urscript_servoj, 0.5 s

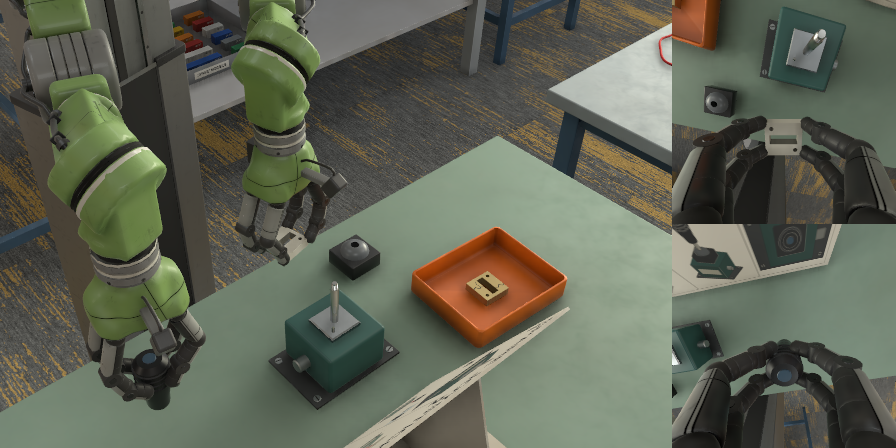R joints 34 -29 82 57 125 142 -155, 393 -405 161, 0 0 -100, -40 -91 0, 12, tips 19 -14 145, 18 15 145, -18 14 145, -18 -13 145. L joints -50 -7 59 57 127 138 -95, 361 -140 132, 1 0 -100, -5 -100 0, 36, tips 18 25 146, 18 -27 146, -18 -26 146, -18 26 146. Torso joints 828. Base. Camera 854 -740 827, -43 62 -65, 82 57 0
servoj([0.5850, -0.5068, 1.4252, 0.9997, 2.1818, 2.4703, -2.7007]) # right
rq_move(230) # right
set_thumb([0.019, -0.014, 0.145]) # right
set_index([0.018, 0.015, 0.145]) # right
set_middle([-0.018, 0.014, 0.145]) # right
set_ring([-0.018, -0.013, 0.145]) # right
servoj([-0.8785, -0.1195, 1.0222, 0.9903, 2.2210, 2.4106, -1.6599]) # left
rq_move(183) # left
set_thumb([0.018, 0.025, 0.146]) # left
set_index([0.018, -0.027, 0.146]) # left
set_middle([-0.018, -0.026, 0.146]) # left
set_ring([-0.018, 0.026, 0.146]) # left
set_torso([0.828])
set_base([0.000, 0.000, 0.0000])

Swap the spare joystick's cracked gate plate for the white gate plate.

servoj([0.5847, -0.5083, 1.4261, 1.0013, 2.1816, 2.4703, -2.7005]) # right
rq_move(255) # right
set_thumb([0.016, 0.007, 0.135]) # right
set_index([0.025, -0.015, 0.128]) # right
set_middle([-0.011, -0.014, 0.130]) # right
set_ring([-0.011, 0.015, 0.130]) # right
servoj([-0.8102, 0.1985, 0.8082, 0.9276, 2.1444, 2.5107, -0.9926]) # left
rq_move(212) # left
set_thumb([0.018, 0.002, 0.137]) # left
set_index([0.018, 0.005, 0.133]) # left
set_middle([-0.018, 0.006, 0.133]) # left
set_ring([-0.018, -0.005, 0.133]) # left
